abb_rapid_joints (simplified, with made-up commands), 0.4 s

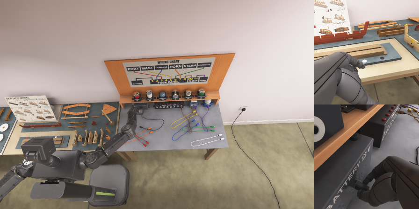R joints 78 49 -114 60 56 -40 139, 644 -459 39, 51 26 -82, 9 -96 -25, 5, tips 13 29 104, 12 55 106, 6 38 53, -9 36 47, -19 35 43. L joints 88 142 -133 123 135 -30 -47, 171 392 77, 10 -56 -82, -99 -17 0, 60, tips 13 11 103, 13 -88 104, 5 -37 63, -8 -34 55, -18 -32 50. Torso joints 751. Base. Camera -169 -711 1538, 50 4 -87, -2 -100 -6
T_ROB_R: MoveAbsJ [77.9,49.4,-113.5,60.5,56.5,-40.1,138.7], v10, fine, tool0;
T_ROB_R: g_MoveTo 4.9;
T_ROB_R: Set_thumb [13.2,29.1,103.8];
T_ROB_R: Set_index [12.5,55.3,106.0];
T_ROB_R: Set_middle [5.5,37.8,53.1];
T_ROB_R: Set_ring [-8.6,35.7,47.3];
T_ROB_R: Set_little [-18.5,34.7,42.8];
T_ROB_L: MoveAbsJ [87.6,142.1,-132.9,122.7,134.8,-30.0,-46.8], v10, fine, tool0;
T_ROB_L: g_MoveTo 60.4;
T_ROB_L: Set_thumb [12.7,10.6,103.2];
T_ROB_L: Set_index [13.1,-88.3,104.1];
T_ROB_L: Set_middle [5.2,-36.5,62.6];
T_ROB_L: Set_ring [-8.5,-34.0,55.3];
T_ROB_L: Set_little [-18.1,-32.3,50.4];
Set_torso [751.3];
Set_base [0.0,0.0,0.0];

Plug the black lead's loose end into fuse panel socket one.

T_ROB_R: MoveAbsJ [85.7,67.4,-117.1,90.8,40.4,-42.0,139.5], v400, fine, tool0;
T_ROB_R: g_MoveTo 11.1;
T_ROB_R: Set_thumb [13.2,23.0,103.8];
T_ROB_R: Set_index [12.5,56.9,105.7];
T_ROB_R: Set_middle [5.5,36.5,59.7];
T_ROB_R: Set_ring [-8.6,33.7,52.3];
T_ROB_R: Set_little [-17.6,32.7,48.1];
T_ROB_L: MoveAbsJ [87.8,142.2,-133.1,122.6,134.8,-30.0,-46.9], v10, fine, tool0;
T_ROB_L: g_MoveTo 60.3;
T_ROB_L: Set_thumb [12.7,10.3,103.3];
T_ROB_L: Set_index [13.1,-89.1,104.1];
T_ROB_L: Set_middle [4.9,-36.3,62.9];
T_ROB_L: Set_ring [-8.5,-34.1,55.2];
T_ROB_L: Set_little [-17.9,-32.3,50.3];
Set_torso [752.5];
Set_base [-0.1,-0.1,-0.1];
